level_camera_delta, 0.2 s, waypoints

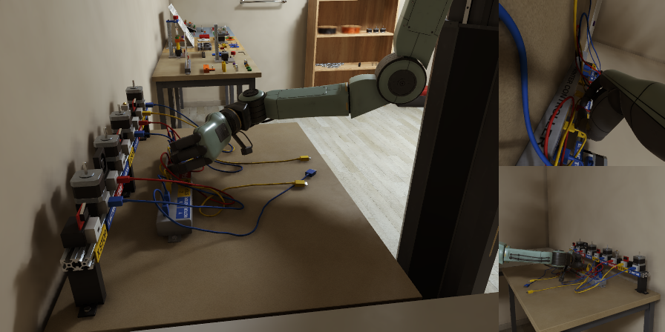R -188 375 792, -93 35 -13, 10 -10 -99, 0, tips 22 44 129, 25 68 132, 8 53 76, -13 51 68. Base. Camera 434, 0 43 90, 100 1 0

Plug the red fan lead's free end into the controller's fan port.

R499505500501500500501t504523487i504478485m500500500r500500500 B500500500
